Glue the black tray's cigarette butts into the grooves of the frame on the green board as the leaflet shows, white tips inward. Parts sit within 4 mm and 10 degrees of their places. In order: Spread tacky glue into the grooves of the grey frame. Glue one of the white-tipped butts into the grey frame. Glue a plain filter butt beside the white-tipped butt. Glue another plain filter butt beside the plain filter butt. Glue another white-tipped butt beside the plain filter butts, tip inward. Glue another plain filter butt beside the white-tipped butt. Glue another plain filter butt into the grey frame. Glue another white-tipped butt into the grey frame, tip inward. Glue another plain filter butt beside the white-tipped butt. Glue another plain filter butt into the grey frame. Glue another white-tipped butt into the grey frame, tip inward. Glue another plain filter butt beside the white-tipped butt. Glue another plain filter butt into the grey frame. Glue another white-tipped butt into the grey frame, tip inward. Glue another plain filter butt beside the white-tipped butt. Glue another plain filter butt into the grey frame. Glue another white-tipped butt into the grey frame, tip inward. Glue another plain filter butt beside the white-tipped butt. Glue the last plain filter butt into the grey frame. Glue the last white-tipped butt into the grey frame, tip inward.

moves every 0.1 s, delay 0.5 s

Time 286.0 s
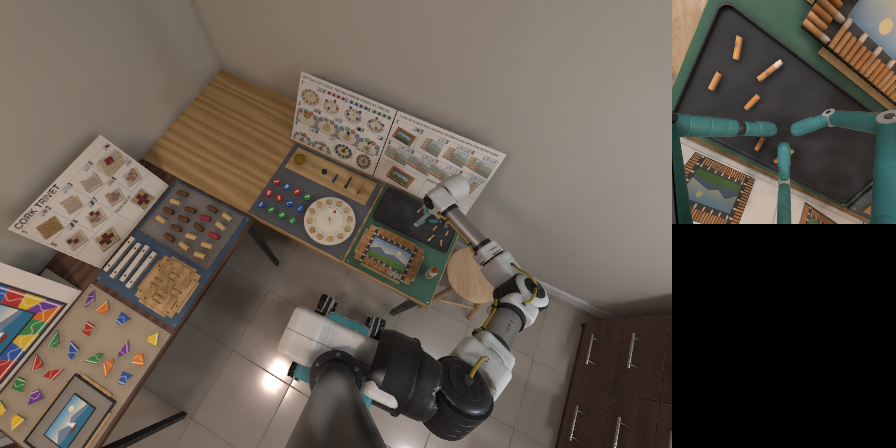C569 R589788366495600501409495540019t500484668i514508667m486508667e617699278

R499499499500500499500
hold
hold
R496503501500501500500
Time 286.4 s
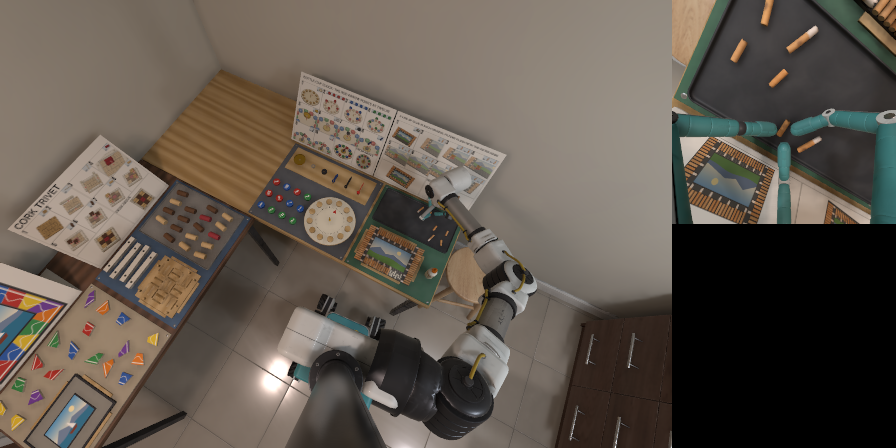C569 R597792375499600500408499539019t500484668i514508667m486508667e611698286

R494507502500502500500
R494511501
R496512500
R498510499500501500500
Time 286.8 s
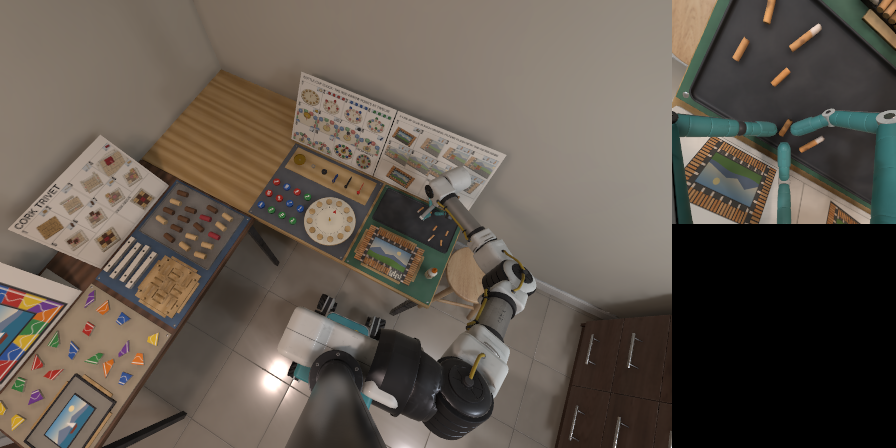C569 R597792375500600500408500539019t500484668i514508667m486508667e610698286

R498507499
hold
R499501500
hold
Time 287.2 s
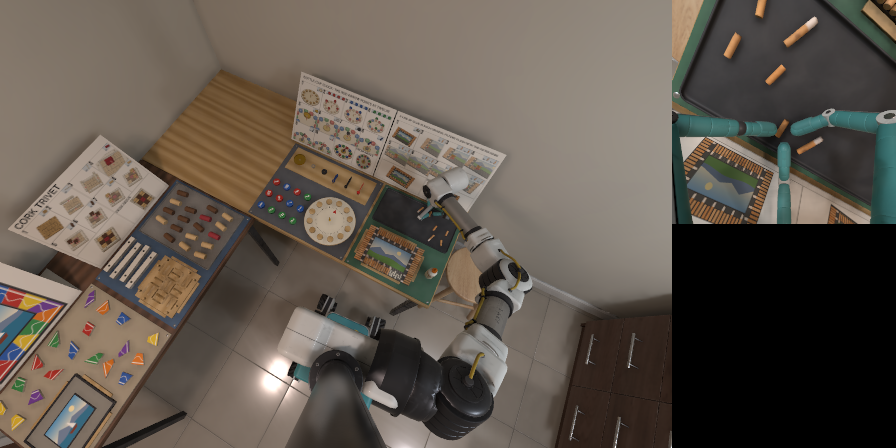C569 R596795376500600500409500541019t500484668i514508667m486508667e609699287

hold
hold
Rt500505500i496498500m504497500
hold
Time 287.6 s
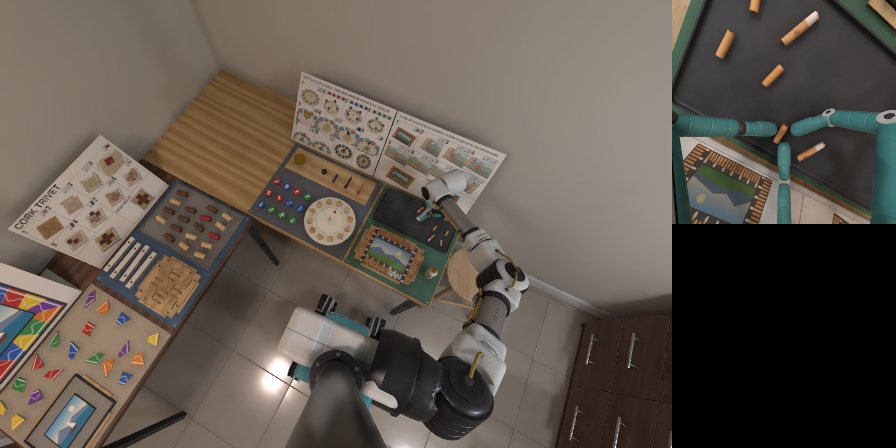C569 R596798376500600500409500541019t500484668i514508667m486508667e607700288

Rt500505500i496498500m504497500
R498499499t500505500i496498500m504498500
Rt500499500i496497500m505498500
Rt500499500i496497500m505497500
Ri496497500m504497500
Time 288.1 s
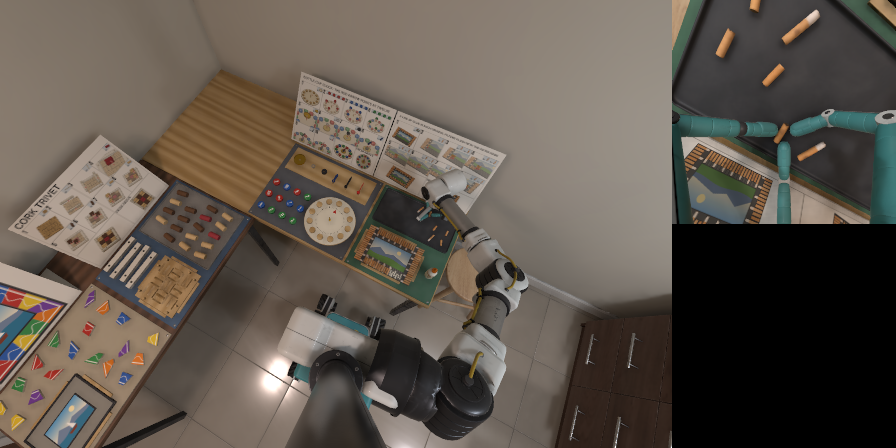C569 R596798376500600500409500541014t500487667i512507667m488507667e607700288

Ri496497500m504497500
Rt500502499i499499499m501498499
Rt500504498i496497497m504497497
R500497499t500505497i496497496m505497496
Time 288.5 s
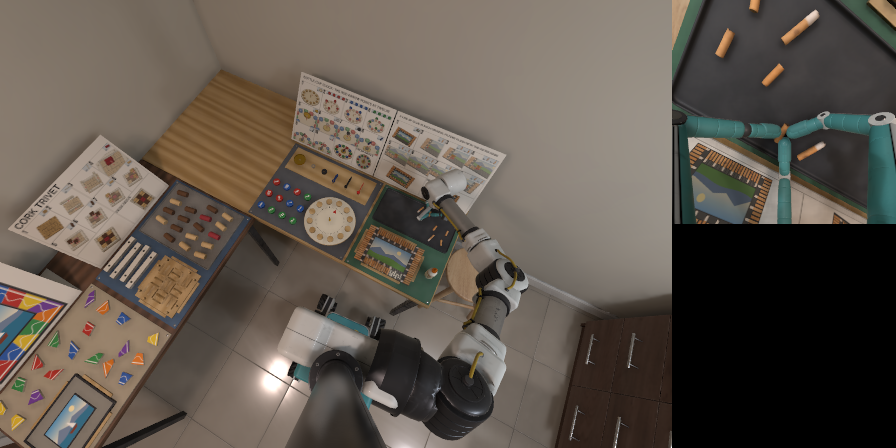C569 R596798376500600500409500541007t500489668i508505668m493505668e607700288

R499493499
R499489499
R499487500
R499487500
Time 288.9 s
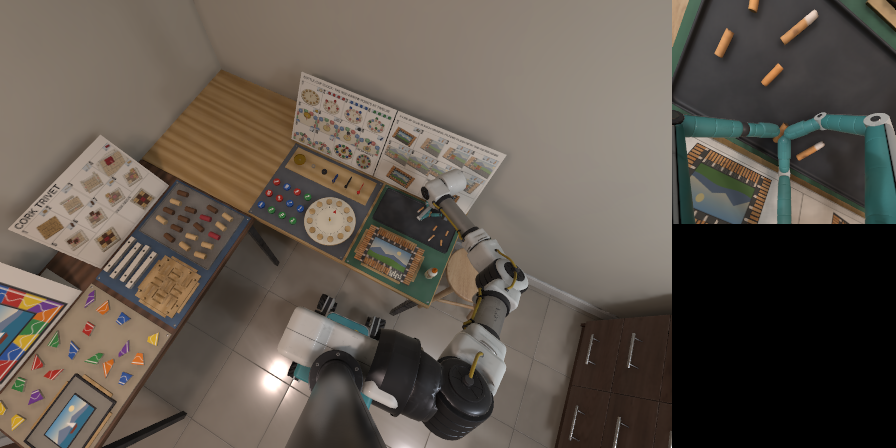C569 R596798376500600500409500541004t500488668i506504668m495504668e607700288

R498487500
R498489499
R499492499
hold
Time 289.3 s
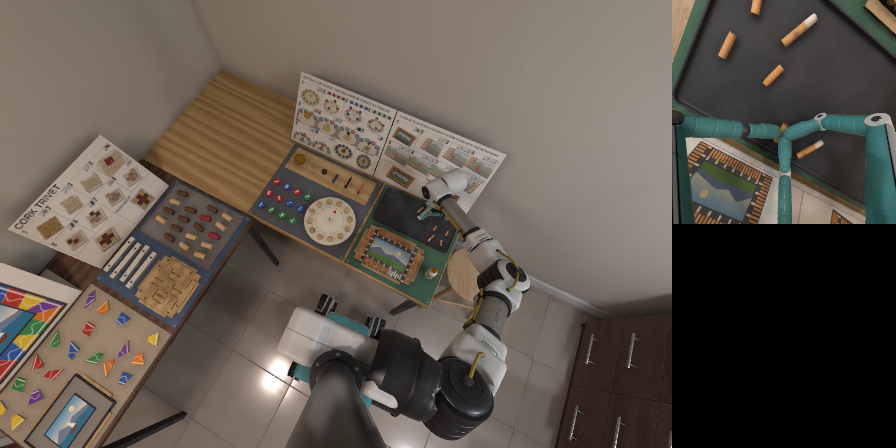C569 R596796376500600500409500541003t500489667i505504667m496504668e608700287

hold
hold
R494495493
R489490486501500501500
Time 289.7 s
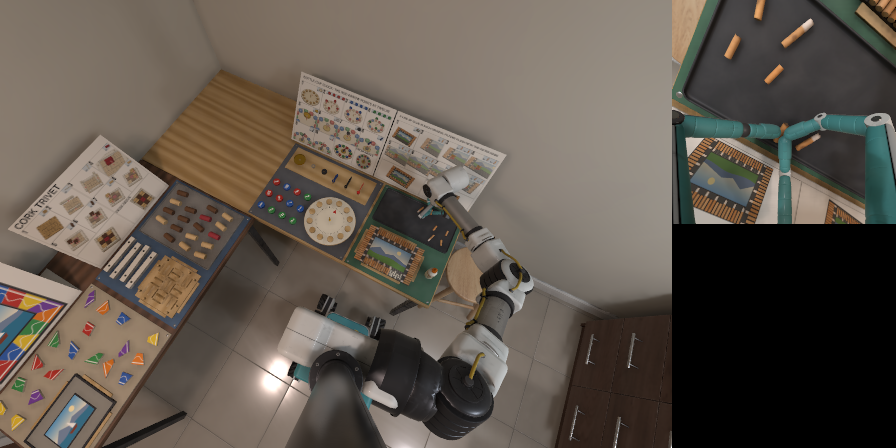C569 R596792376500600500409500541003t500489667i505504667m496504668e609698287

R479486471502501503500
R469483459503501505500e528503463
R461485446503502506500e530504455
R455487439503502507500
R452492435503502508500
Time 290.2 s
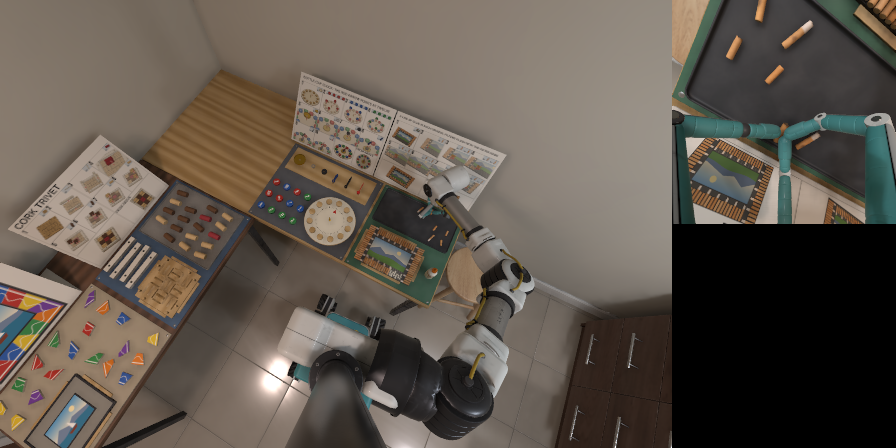C569 R596792375500600500409500541003t500489667i505504667m496504668e610698287

R450494434503501509500
R450496434503501509500
R450497435503502508500
R452500437503502508500
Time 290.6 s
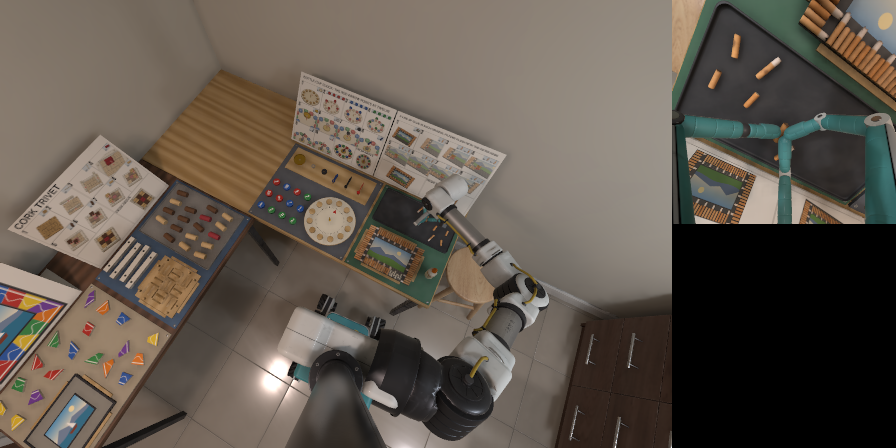C569 R589788366497600502409496542003t500489667i505504667m496504668e618699276

R455504441503502507500
R461510449502501506500
R467517458502501506500
R476521470
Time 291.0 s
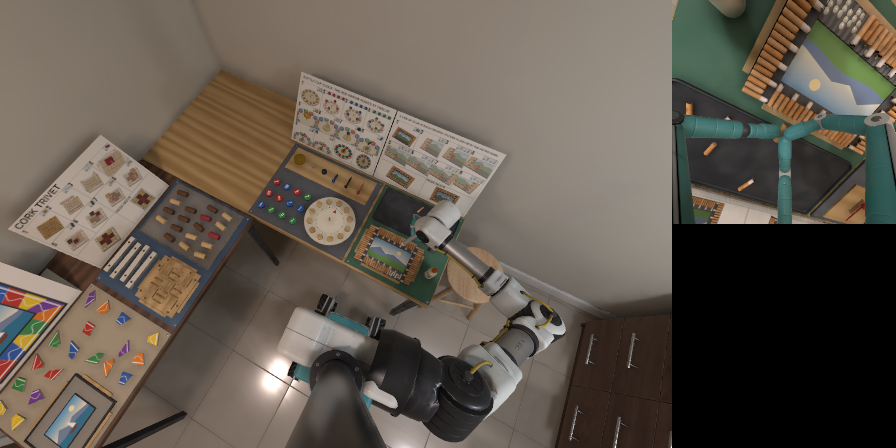C569 R571785343487599508411485544003t500489667i505504667m496504668e625702259

R484524479
R490520488500500502500
R494516494500500501500
hold
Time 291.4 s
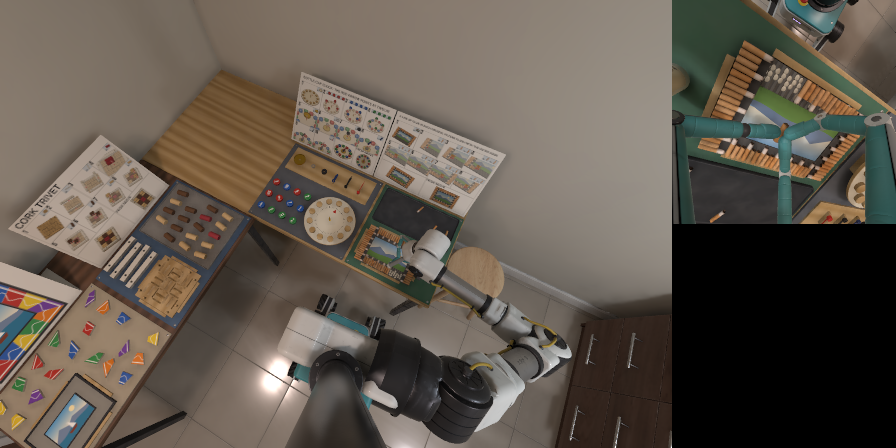C569 R556786324480597511414477545003t500489667i505504667m496504668e627706245

hold
hold
hold
hold
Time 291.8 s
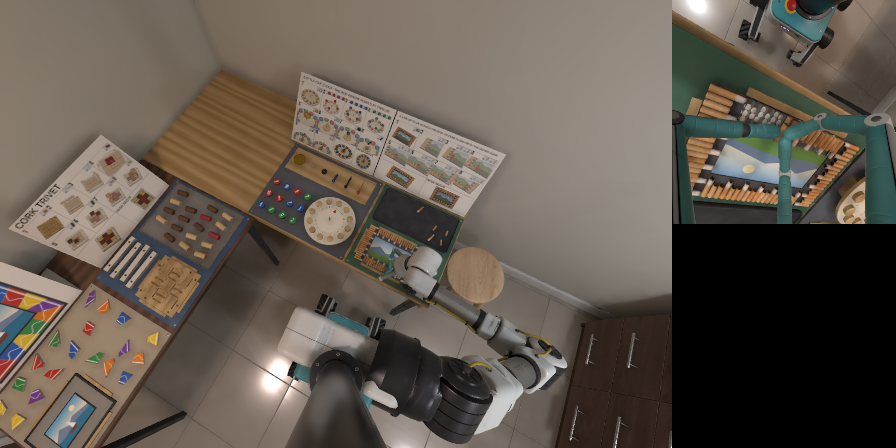C569 R549793317476596512415473545003t500489667i505504667m496504668e625710239

Rt500502499i499499498m501498498
Rt500498500i504502500m495501499
Rt500496501i508504501m492504500
Rt500496501i508503501m491504500
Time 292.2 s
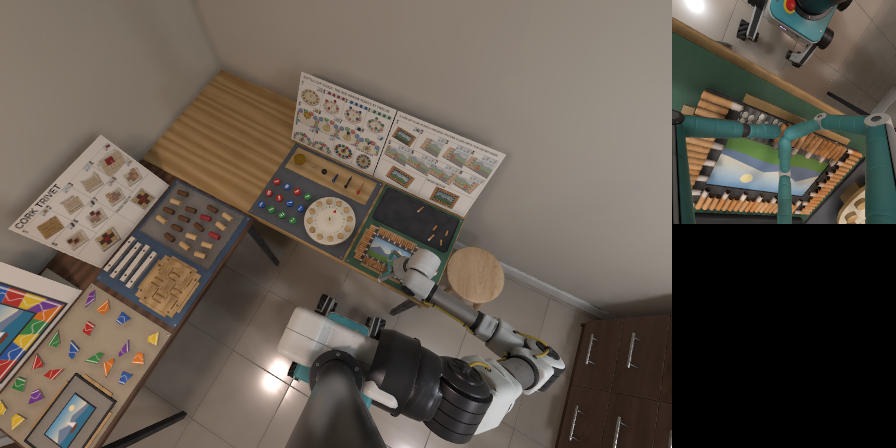C569 R549796316476596513415473545003t500489667i505504667m496504667e625711239

Rt500497501m495503501
hold
R500492501
R503485503500501499500e507491503
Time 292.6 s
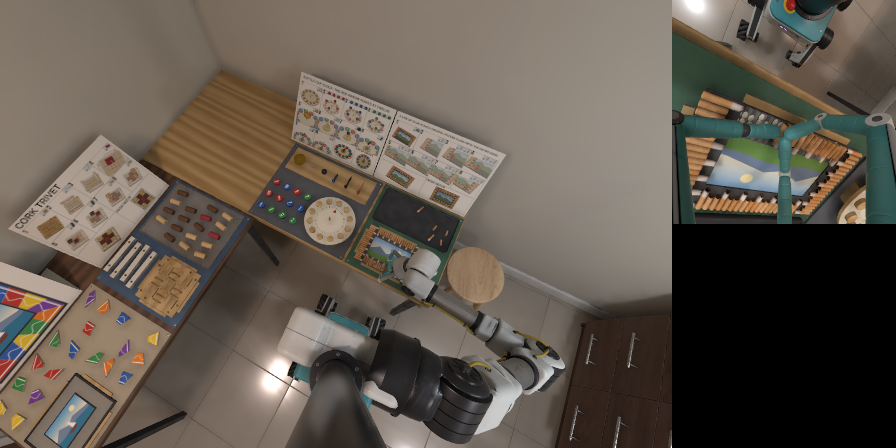C569 R549796316476596513415473545004t500489667i506504666m495504667e625711239

R513475512499502498500
R525471522498503496500
R538474536497505494500
R547482544496506493500
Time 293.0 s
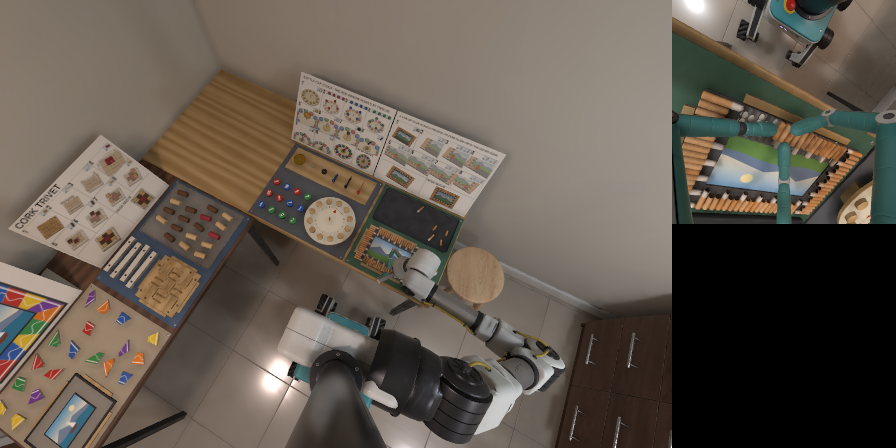C569 R549796316476596513415473545018t500485668i514507667m487508667e625711239

R553491549495507493500
R556495551495507492500
R557499552495507492500
R556501552495507492500
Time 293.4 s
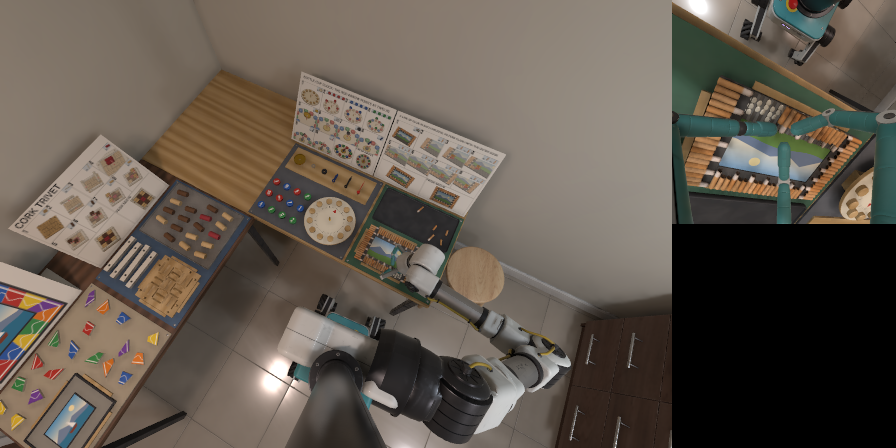C569 R553790319478597512415474547019t500484668i514507667m486508668e627707241

R554504549495507492500
R550507546496507493500
R543510539496506494500
R535512532497505495500
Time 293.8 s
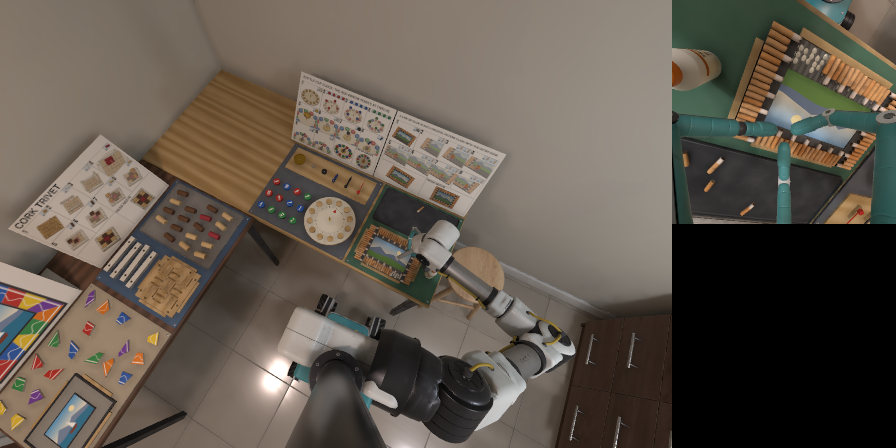C569 R570786334486599509417484554019t500484668i514507667m486508668e628703251

R524511522498503496500
R516509514499502496500
R508505507
hold
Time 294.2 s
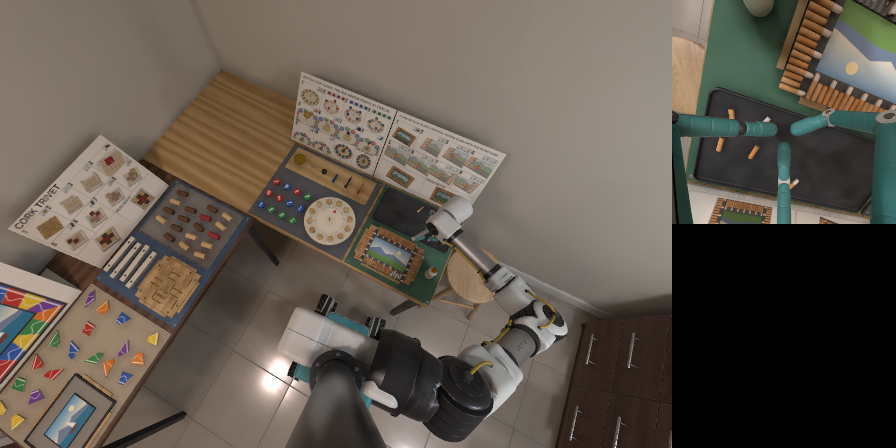C569 R589787350495600503421494561019t500484668i514507667m486508668e624701263

hold
hold
hold
R497503502
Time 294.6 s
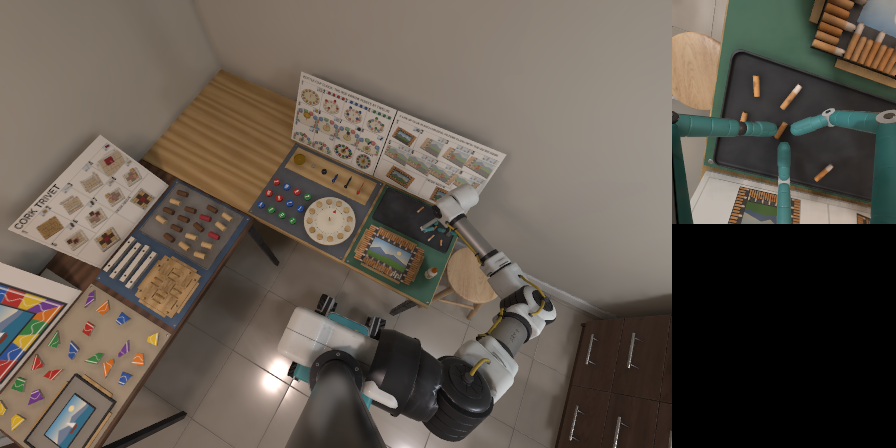C569 R599791359499600500424499565019t500484668i514507667m486508668e620701271

R495507504500501501500
R495511504e495502506
R496512502
R499510500
R499507499
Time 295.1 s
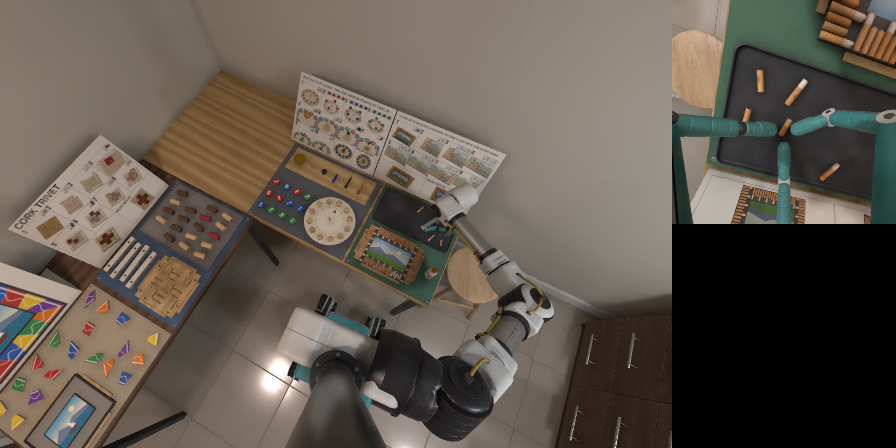C569 R600792360500600500424500565019t500484668i514507667m486508668e620701272

hold
hold
hold
hold
